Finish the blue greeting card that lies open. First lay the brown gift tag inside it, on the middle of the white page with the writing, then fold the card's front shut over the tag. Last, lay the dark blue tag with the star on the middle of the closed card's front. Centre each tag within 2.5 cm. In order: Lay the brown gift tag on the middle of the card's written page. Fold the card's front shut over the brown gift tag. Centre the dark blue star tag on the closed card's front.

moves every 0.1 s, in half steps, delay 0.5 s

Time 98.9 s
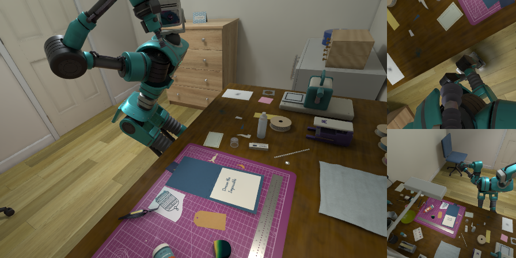C535 R474538417530595498429521433040e407534394

hold
R502506491500504500500
R506514480498508499500
R513526460493516496500
R518538438490526492500
R523546425487532491500
R524550418487534491500
R524550418487534491500
R524550418486534491500
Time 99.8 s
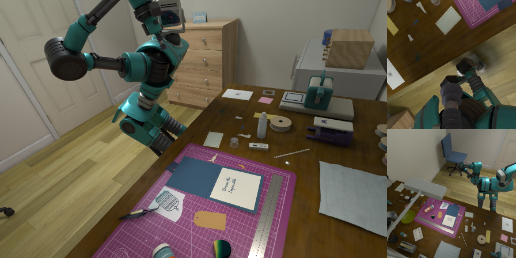C535 R475540414531595495426521436040e407535394

R524552418486534491500
R524552418486534491500
R524550418485534489500
R523550416487536489500
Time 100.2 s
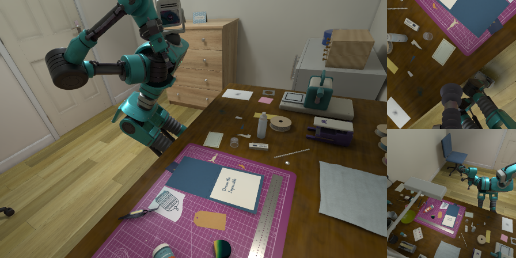C535 R480550397534592480414521453040e405542392

R525552416489534490500
R527554413490532494500e530498470
R526554412495530497500e538504462
R526556412504526499500
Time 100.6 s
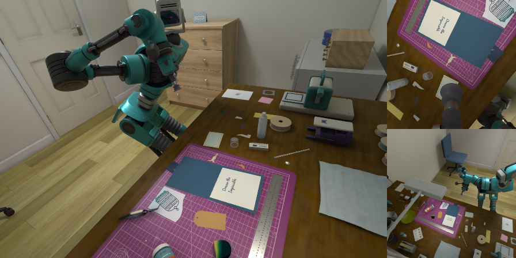C535 R485562379532587463406524474040e404544393

R526556412513520503500
R526556410522514507500
R525554414528510512500
R523550423532504513500
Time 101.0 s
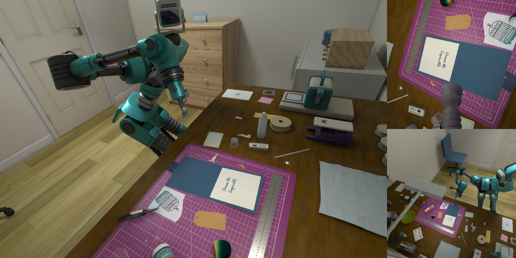C535 R491573360526582449404528496040e408543388

R521552431534502513500
R518556438534500513500
R517568449533500511500
R512580462533500511500
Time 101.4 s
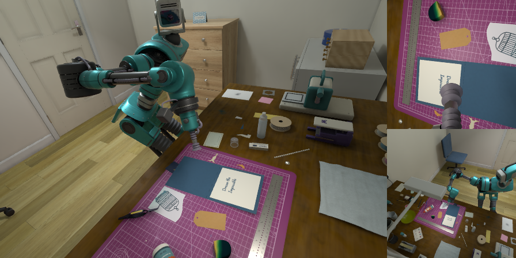C535 R496586341516589458404523512040e420545379

R507574476527500510500
R504554489516500506500
R501530498507500503500
R500512500502500501500
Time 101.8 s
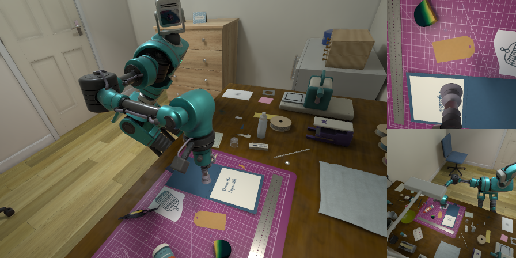C535 R501598326506598482402509518040e435552371

hold
hold
R500500500
R497510497
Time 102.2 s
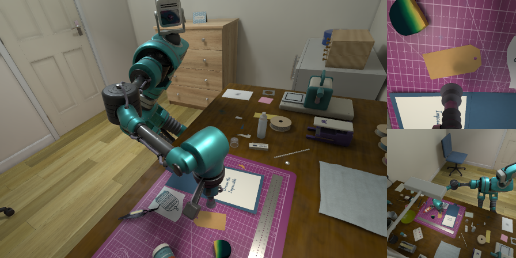C535 R502612322500600500402500519040e448560367

R494522493
R493538489500502500500
R493548489
R494542493
R497528497
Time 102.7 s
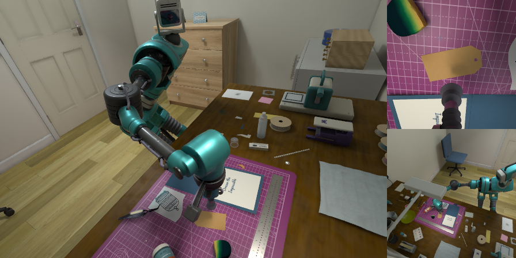C535 R502613322500600500402500519040e449561367

R500518500
R500512500
R500506500
hold
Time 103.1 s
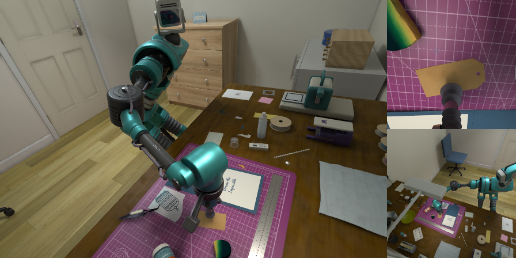C535 R501620320500600500402500519040e451563367

R500502500500500500460
hold
hold
hold
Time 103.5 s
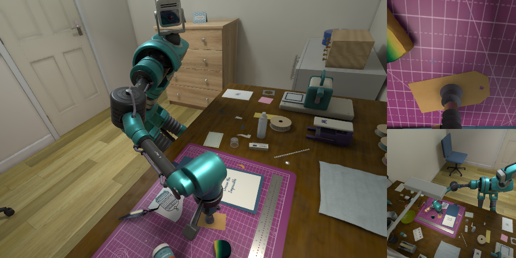C535 R500625320500600500402500519040e451564367

hold
hold
R500500500
R500498500
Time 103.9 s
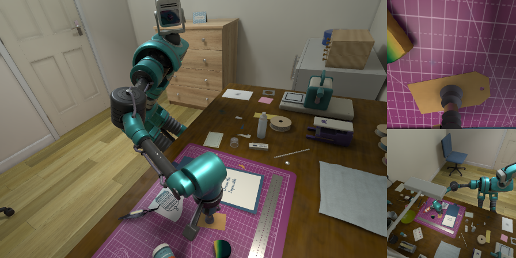C535 R500625320500600500402500519000e451564367

R500494500
R502482500
R505468503
R520454522
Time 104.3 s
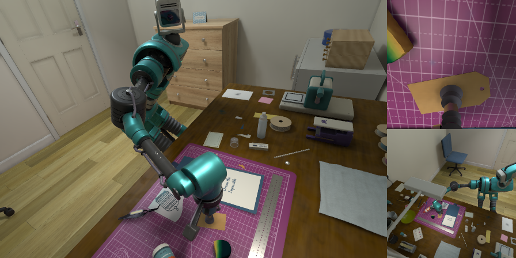C535 R500625320500600500402500519000e451564367

R539448544
R554466561
R565490573
R568500576
